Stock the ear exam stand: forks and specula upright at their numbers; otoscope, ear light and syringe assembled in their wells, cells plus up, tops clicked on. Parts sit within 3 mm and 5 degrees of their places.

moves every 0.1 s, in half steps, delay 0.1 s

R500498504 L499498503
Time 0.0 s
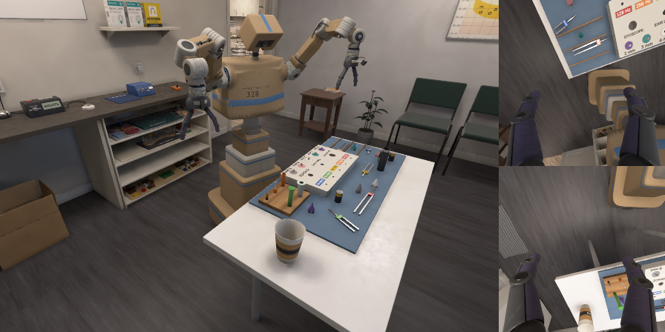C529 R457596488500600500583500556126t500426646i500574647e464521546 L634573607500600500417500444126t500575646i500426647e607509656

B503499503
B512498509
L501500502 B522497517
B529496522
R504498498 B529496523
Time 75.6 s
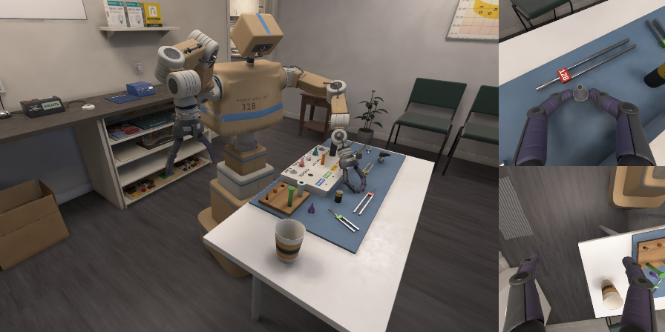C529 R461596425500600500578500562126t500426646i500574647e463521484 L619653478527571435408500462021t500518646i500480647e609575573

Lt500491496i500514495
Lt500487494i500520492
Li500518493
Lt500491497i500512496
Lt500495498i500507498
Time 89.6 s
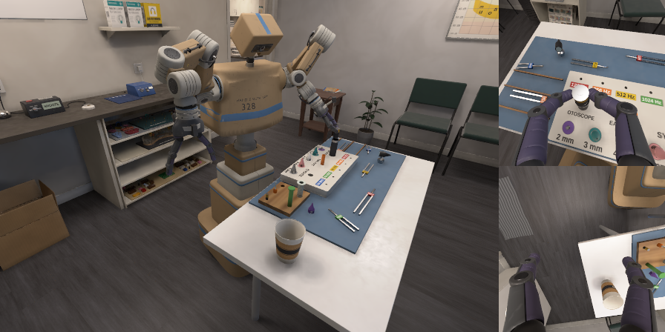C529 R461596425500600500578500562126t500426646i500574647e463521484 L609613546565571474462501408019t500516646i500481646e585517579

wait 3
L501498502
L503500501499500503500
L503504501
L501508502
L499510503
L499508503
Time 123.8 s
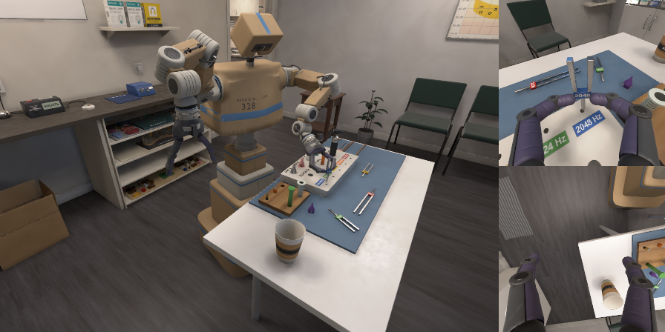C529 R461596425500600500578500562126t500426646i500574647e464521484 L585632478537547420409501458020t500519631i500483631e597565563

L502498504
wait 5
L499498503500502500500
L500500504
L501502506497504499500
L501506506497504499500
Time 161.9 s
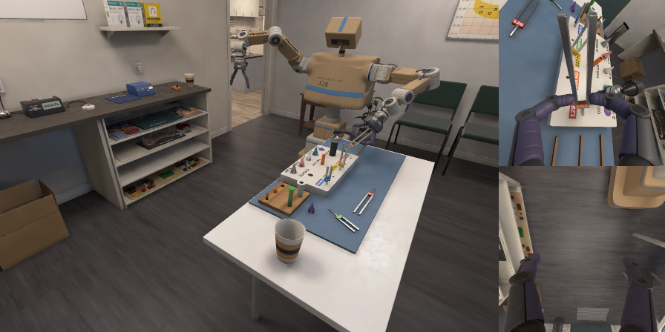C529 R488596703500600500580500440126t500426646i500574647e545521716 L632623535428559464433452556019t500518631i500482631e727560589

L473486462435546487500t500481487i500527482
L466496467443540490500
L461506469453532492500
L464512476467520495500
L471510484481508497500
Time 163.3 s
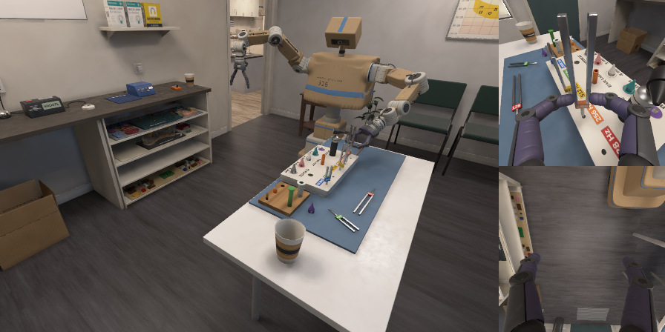C529 R488596703500600500580500440126t500426646i500574647e545521715 L620623523420548464459500591019t500518631i500482631e713565586

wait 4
L502500504501502502500
L503504503501504502500
L503506503501504502500
L502508504
L502508504500502500500
L502508504
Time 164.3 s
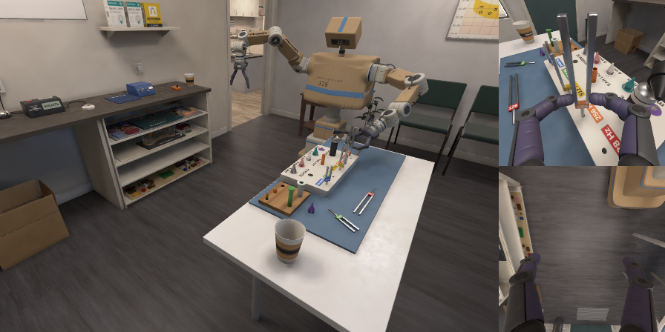C529 R488596703500600500580500440126t500426646i500574647e545521716 L620625523418547466461499592019t500518631i500482631e713567586

L502508504
L501508502
L503508501
L503508501
L502508504
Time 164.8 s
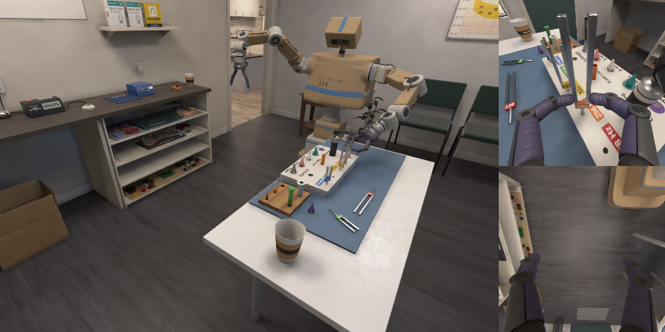C529 R488596703500600500580500440126t500426646i500574647e545521715 L620628523418547467462499592019t500518631i500482631e712569586

L502508504
L501508502
L501508502
L502508504
L502506504
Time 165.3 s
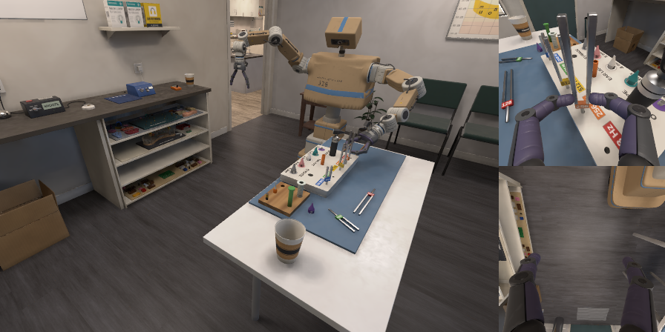C529 R488596703500600500580500440126t500426646i500574647e545521715 L620631524418547467462499592019t500518631i500482631e711571586

L501506502
hold
Lt500481486i500527483
L503500503
hold
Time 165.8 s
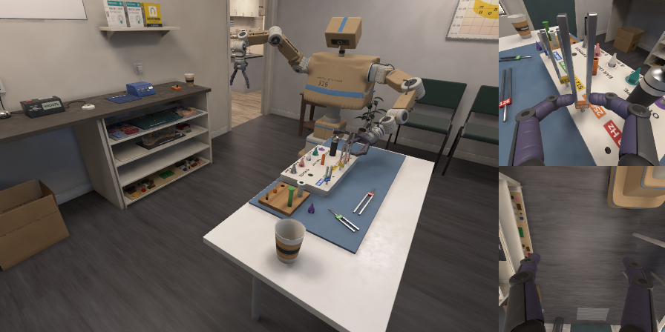C529 R488596703500600500580500440126t500426646i500574647e545521715 L620633524418547467462499592019t500518631i500482631e711572586

hold
L501500502t500490494i500515493
Lt500500501i500501500
Lt500502500i500498500
Lt500505500i500496500
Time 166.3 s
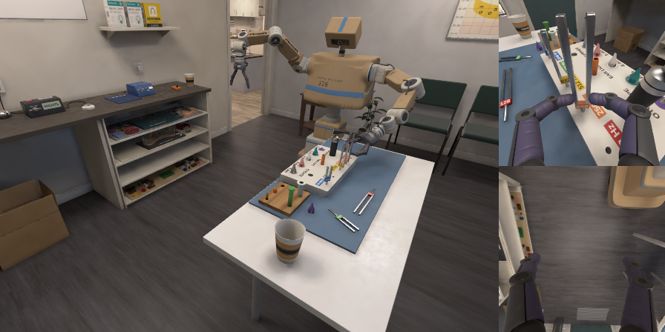C529 R488596703500600500580500440126t500426646i500574647e545521716 L620633523418547467462499592020t500518631i500482631e711572586

Lt500508499i500493499
Lt500506499
hold
Lt500500499i500499500
Lt500499500
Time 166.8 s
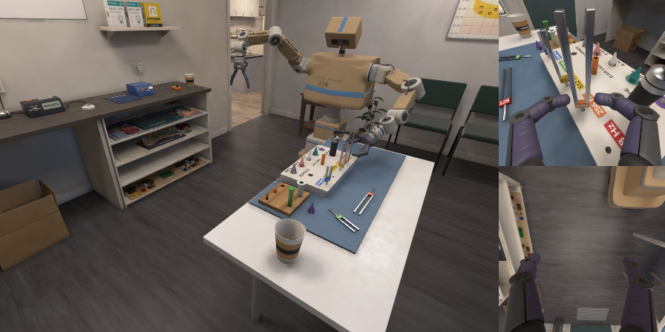C529 R488596703500600500580500440126t500426646i500574647e545521716 L620633523418547467462499592034t500526630i500475630e711572586

hold
hold
hold
L509494507
L523490512
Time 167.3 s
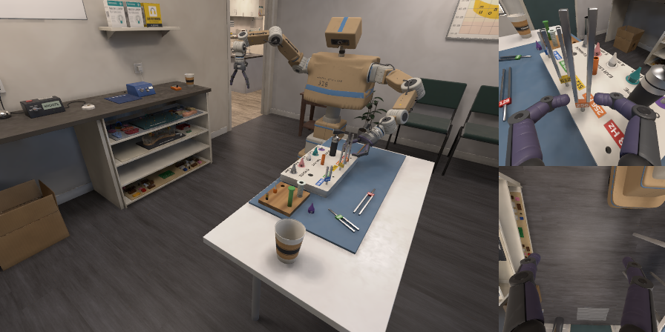C529 R488596703500600500580500440126t500426646i500574647e545521715 L620633524418547467462499592033t500525630i500475631e712572586

L536482517
L543472519
L538450516t500497499i500506498
L527428512t500500499i500501500
L514410507t500495498i500507497
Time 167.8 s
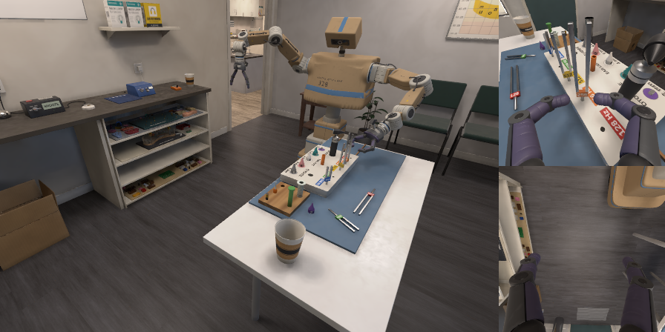C529 R488596703500600500580500440126t500426646i500574647e545521716 L629625527418547466462499592029t500523630i500478630e724565587

L504406505t500500501i500499501
L500426504
L501450502
L501474502
hold
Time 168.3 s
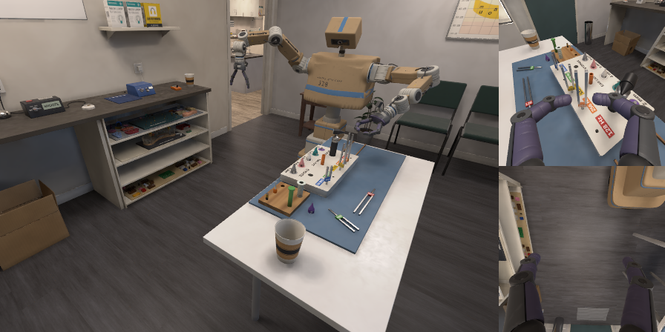C529 R488596703500600500580500440126t500426646i500574647e545521716 L630608528418547467462499592029t500523630i500478630e727557589

L501496502
hold
hold
B502495505
B505487514
B509478525
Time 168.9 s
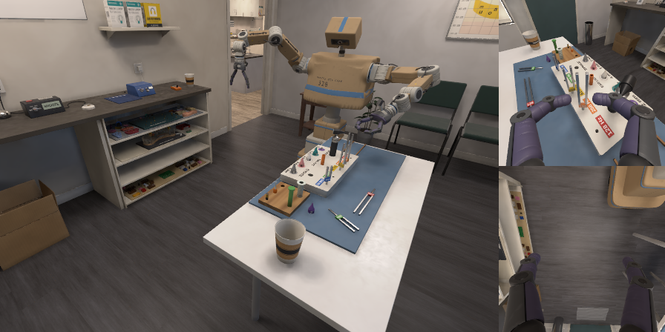C529 R486595701500600500581500441126t500426646i500574647e543521714 L631608528419547465460499592029t500523630i500478631e727557591

B512469536
B516461545
B520453554
B522447560
B525441567
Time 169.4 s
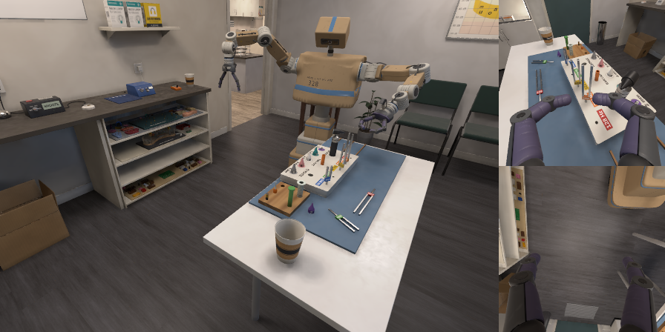C529 R467596677500600500590500456126t500426646i500574647e520522700 L639608531426547452445499584029t500523630i500478631e723557610

B527438571
B529435575
B529435576
B529434577
B528436574
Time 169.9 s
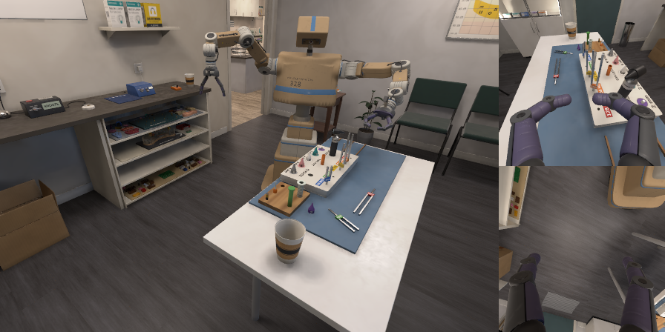C529 R446596634500600500598500481126t500426646i500574647e491521670 L651608539442547434425499566029t500523630i500478631e711557637

B526440569
B525442566
B522449559
B519456550
B515464541
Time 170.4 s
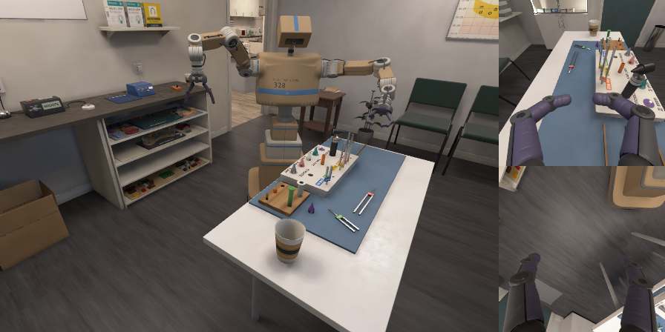C529 R437596594500600501600500503126t500426646i500574647e474521640 L658607547458547423412499548029t500523630i500478631e695557657

B511471533
B507481522
B504490511
hold
B503499499
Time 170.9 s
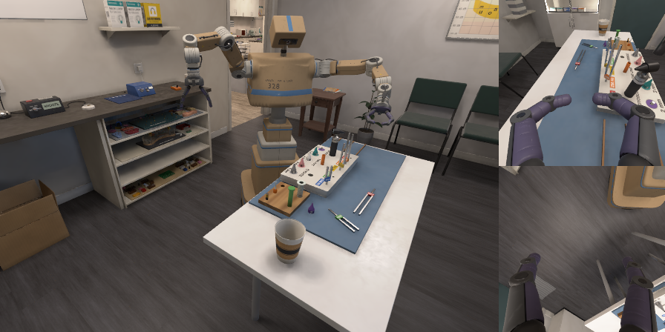C529 R436596582500600500599500511126t500426646i500574647e470521630 L660607551463547420409499541029t500523630i500478631e689557662

B506498498
B509496498
B512494498
B515492498
B518491497
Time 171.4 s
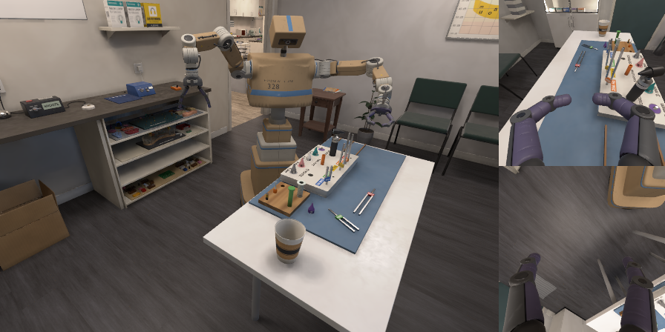C529 R434596577500600500600500510126t500426646i500574647e467521625 L657608545463547420409499542029t500523630i500478631e687557656

B521490497
B523489497
B526487496
B528486495
B530485495
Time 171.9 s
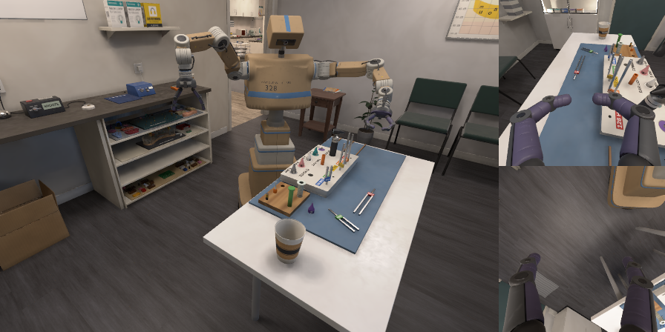C529 R427596566500600500600500509126t500426646i500574647e461521613 L650608530462547421410499543029t500523630i500478631e681557641

B532484495
B535483495
B538482494
B539480494
B540480494
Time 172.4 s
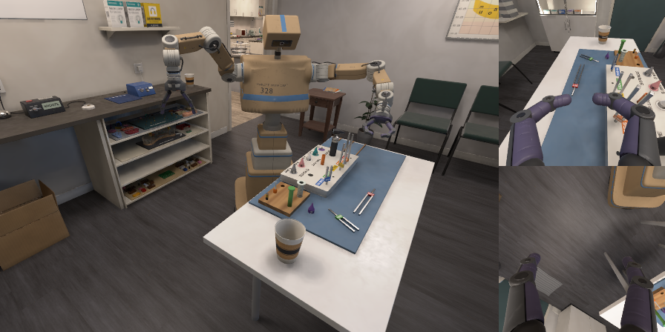C529 R418596548500600500600500507126t500426646i500574647e452521595 L640608509460547422411499545029t500523630i500478631e673557619

B541479494
B543479493
B545478493
B547477493
B546476493
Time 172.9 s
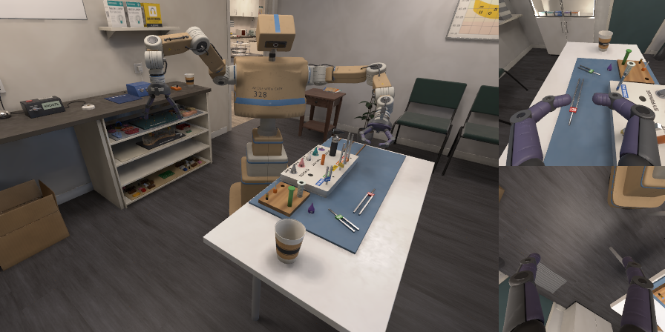C529 R405596528500600500600500504126t500426646i500574647e441521574 L626608483458547423412499547029t500523630i500478631e662557592

B548476492
B548476492
B548476492
B548476493
B548476493
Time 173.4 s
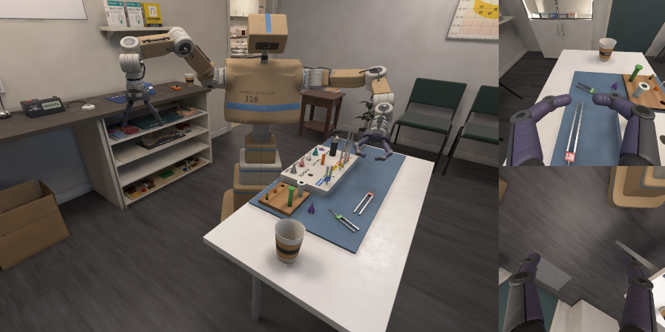C529 R390596507500600500600500501126t500426646i500574647e428521551 L610608455456547424413499549029t500523630i500478631e649557563

B549476493
B548476492
B547476492
B546477493
B546477493
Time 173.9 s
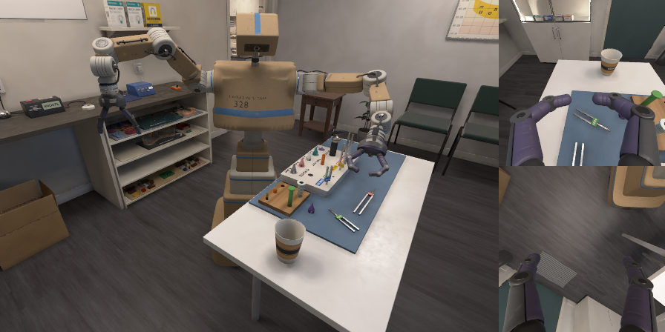C529 R375596485500600500600500499126t500426646i500574647e414521529 L593608428454547425414499552029t500523630i500478631e636557535

B545478493
B544478493
B542479494
B541480494
B538481494
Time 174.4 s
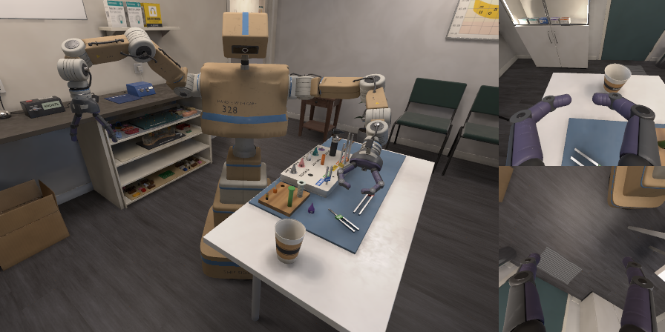C529 R361596466500600500600500496126t500426646i500574647e401521509 L578608404452547426416499554029t500523630i500478631e623557510

B536482494
B534483495
B533484495
B529485495
B528486495
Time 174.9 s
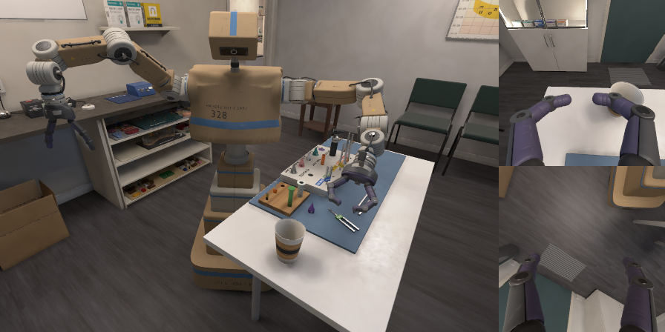C529 R350596452500600500600500494126t500426646i500574647e390521494 L565608385451547427417499555029t500523630i500478631e612557490

B525488496
B522489497
B519490497
B517492498
B514493498
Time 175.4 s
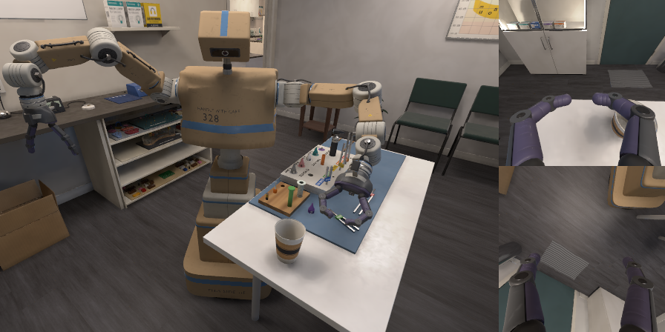C529 R342596442500600500600500493126t500426646i500574647e384521484 L557608373450547428417499556029t500523630i500478631e605557478

B511494498
B508496499
B505498499
hold
hold
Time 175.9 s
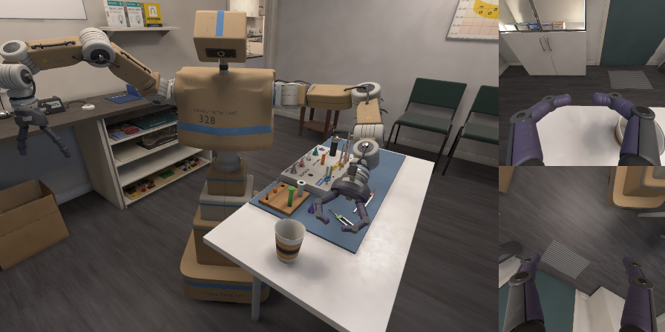C529 R340596439500600500600500493126t500426646i500574647e381521481 L554608369449547428418499557029t500523630i500478631e603557474

hold
L506502513510498502500
L516508526523494503500
L529514546541488504500
L538522562555484507500
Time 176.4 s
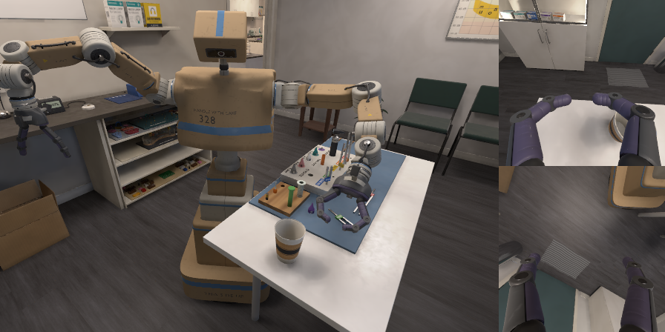C529 R340596439500600500600500493126t500426646i500574647e381521481 L558610374451557434415488552029t500523630i500478631e604554475

L543530575566478506500
L545536579569474503500
L546538582572472500500
L544540581570470496500e470484471
L542544582569468494500e464496461
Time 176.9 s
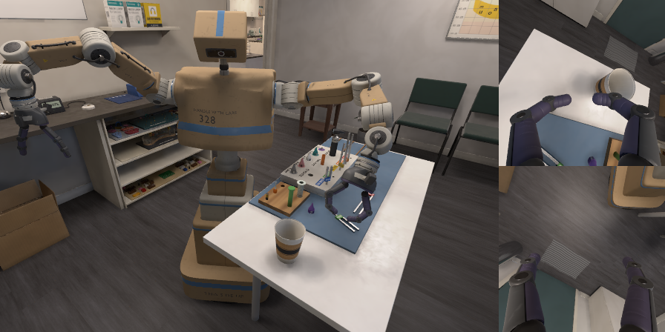C529 R340596439500600500600500493126t500426646i500574647e381521481 L570620395461586467408465516029t500523630i500477631e601548475

L538548582566466491500e456504454
L537550580564466487500e450504450
L537554580563466484500
L536556578557468480500
L535558576554470479500
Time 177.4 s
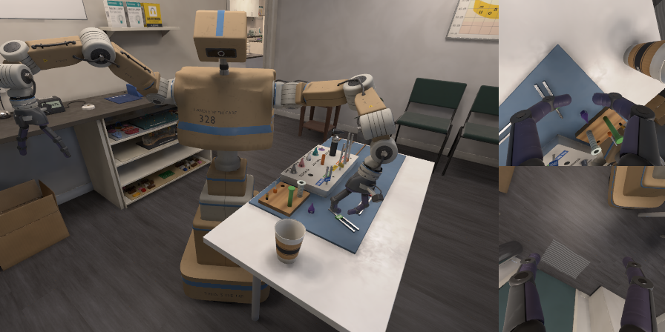C529 R340596439500600500600500493126t500426646i500574647e381521481 L580635416475597508407478470029t500523630i500477631e591550464

L534556574546474480500
L530550565534480483500
L525540552519488489500
L516526537508496494500
L507512521
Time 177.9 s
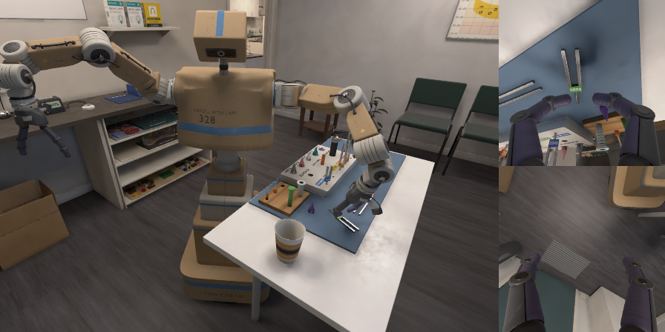C529 R340596439500600500600500493126t500426646i500574647e381521481 L588647430483594530412499453029t500523630i500477631e587558460

hold
L499498503500500500500
hold
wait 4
L498496505
hold
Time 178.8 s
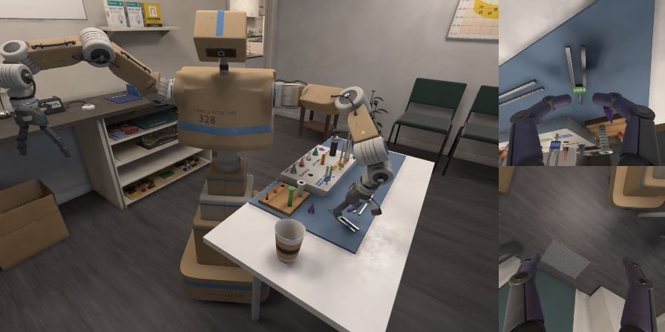C529 R340596439500600500600500493126t500426646i500574647e381521481 L588647431484594530412500453029t500523630i500477631e587558460

hold
L499498503
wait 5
L501504508500498500500
L503514512
L503526512
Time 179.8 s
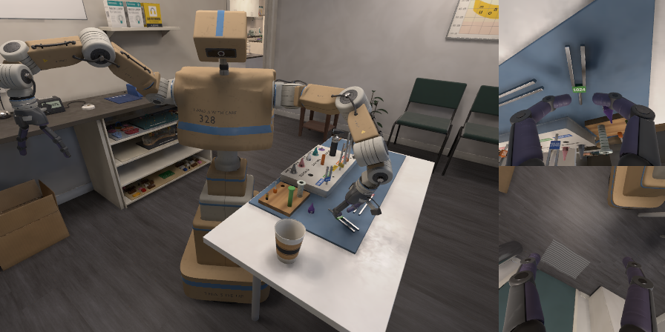C529 R340596439500600500600500493126t500426646i500574647e381521481 L588648432484594530412500453029t500523630i500477631e588559460

L502534510
L501530506
L500518504
L499506503
hold
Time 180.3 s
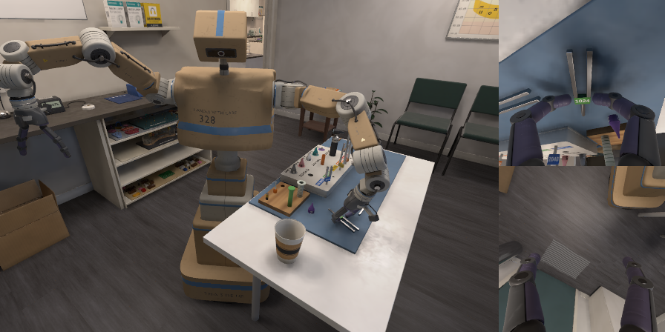C529 R340596439500600500600500493126t500426646i500574647e381521481 L588655433483594531412500453029t500523630i500477631e589563460

hold
Lt500495500i500505500
hold
Li500505500
Lt500497500i500505500
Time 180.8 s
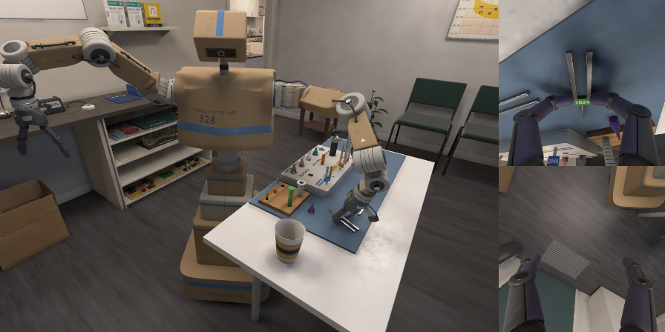C529 R340596439500600500600500493126t500426646i500574647e381521481 L588655433483594530412500453021t500519630i500482631e589563460

Lt500500499i500505498
Lt500499498i500505497
Lt500497498i500506497
Lt500496498
Lt500495498i500507497
hold
Lt500494497i500508496
Li500509496
L497488503t500493497i500510496
L495476504i500511495
L486456504t500492496i500512494
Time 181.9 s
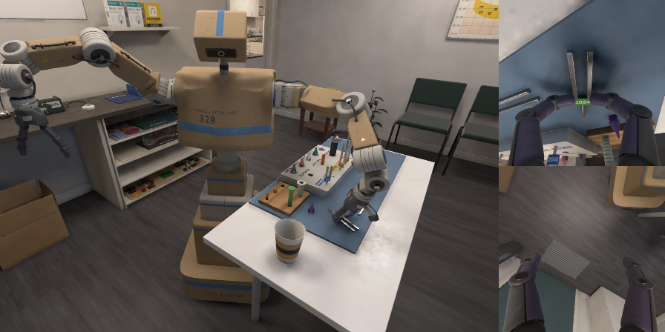C529 R340596439500600500600500493126t500426646i500574647e381521481 L588653433484594530412500453020t500519630i500483631e589561461

L477436501t500491495i500513493
L461422500
L447416499
L438414498t500490495i500516492e476442500
L436418499t500489494i500516491e467436499
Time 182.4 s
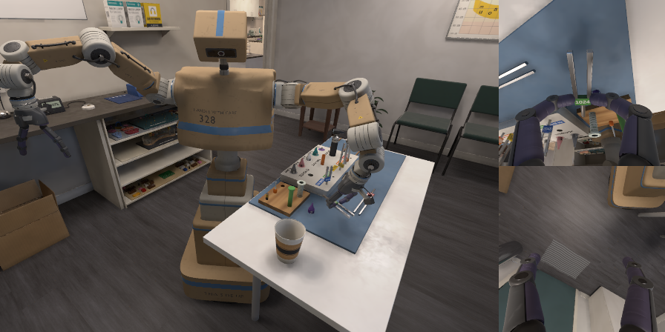C529 R340596439500600500600500493126t500426646i500574647e381521481 L577634432484594530412500452020t500519630i500483631e588549463

L437420501i500517491e462442497
L444430500t500488493i500518490e460448498
L454448500t500489494i500517491
L472466501i500516492
L486482502t500491495i500514493
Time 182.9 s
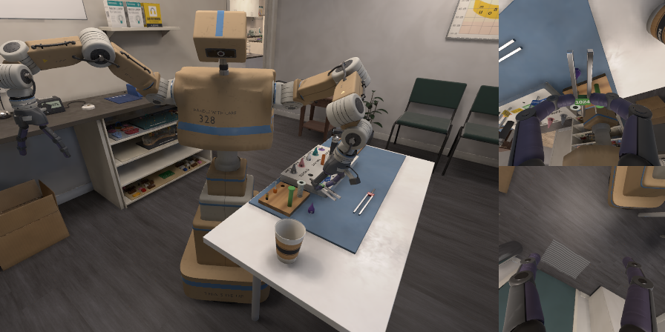C529 R340596439500600500600500493126t500426646i500574647e381521481 L564619431484594530412500453020t500519630i500483631e582536464

hold
hold
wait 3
L501500502
hold
hold
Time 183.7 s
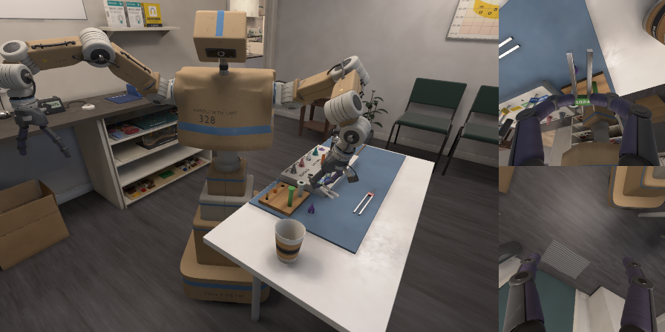C529 R340596439500600500600500493126t500426646i500574647e381521481 L564619431484594530412500452020t500519630i500483631e581536463

hold
B500499502
B500497507
B500494516
B500491525
B500488533
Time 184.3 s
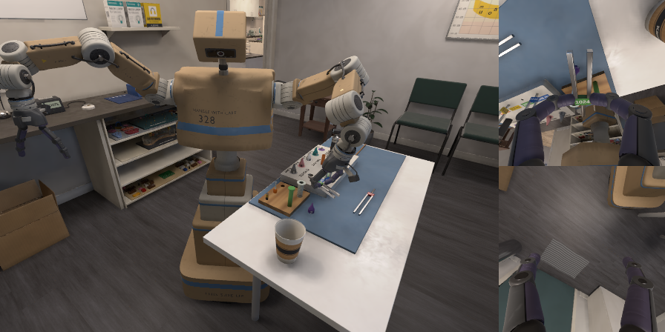C529 R341596435500600500600500496126t500426646i500574647e381521477 L566619434483594530414500450020t500519630i500483631e582536468

B500485541
B500483548
B500480556
B501477563
B501475569
